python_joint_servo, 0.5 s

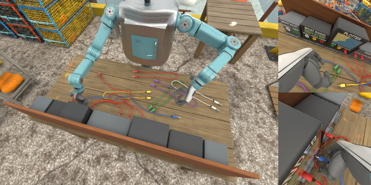R joints 47 24 -21 69 26 -89 110, 612 -313 859, 32 53 -79, -1 -83 -56, 1, tips 17 35 106, 18 57 108, 7 45 62. L joints 27 75 -28 115 85 -53 83, 452 280 981, -1 -83 -56, -74 -37 56, 14, tips 17 -26 106, 17 -68 108, 7 -43 74. Torso joints 328. Base. Camera 869 190 1672, -49 -16 -86, -28 96 -3
right.servo_j([0.819, 0.426, -0.371, 1.197, 0.457, -1.546, 1.916])
right.gripper.move(0.001)
right.move_thumb(0.017, 0.035, 0.106)
right.move_index(0.018, 0.057, 0.108)
right.move_middle(0.007, 0.045, 0.062)
left.servo_j([0.469, 1.311, -0.497, 2.003, 1.485, -0.919, 1.441])
left.gripper.move(0.014)
left.move_thumb(0.017, -0.026, 0.106)
left.move_index(0.017, -0.068, 0.108)
left.move_middle(0.007, -0.043, 0.074)
torso.move(0.328)
base.move(0.000, 0.000, 0.000)

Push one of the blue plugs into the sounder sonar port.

right.servo_j([0.857, 0.397, -0.376, 1.114, 0.439, -1.482, 1.908])
right.gripper.move(0.000)
right.move_thumb(0.021, 0.057, 0.092)
right.move_index(0.023, 0.035, 0.092)
right.move_middle(0.007, 0.045, 0.063)
left.servo_j([0.472, 1.306, -0.498, 1.998, 1.485, -0.922, 1.438])
left.gripper.move(0.015)
